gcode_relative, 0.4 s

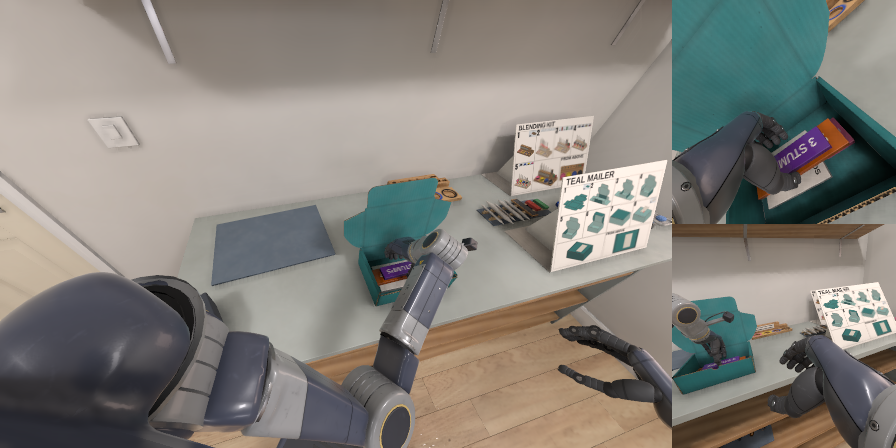R 428 -305 142, 22 77 -60, 94 0 34, 52, tips 15 13 125, 21 80 126, 4 80 126, -13 81 122, -27 83 109. L 561 27 55, 0 0 -100, -78 -62 0, 55, tips 15 -12 125, 21 -81 126, 4 -82 125, -12 -82 122, -27 -84 109. Base. Head 26 44. Camera 107 35 617, 65 32 -69, 44 -90 0

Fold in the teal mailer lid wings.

T1 G91 G1 X0.0 Y0.0 Z0.0 A0.0 B0.0 C0.0 S51.7
T2 G91 G1 X-29.1 Y19.5 Z62.0 A0.0 B0.0 C-3.3 S54.9
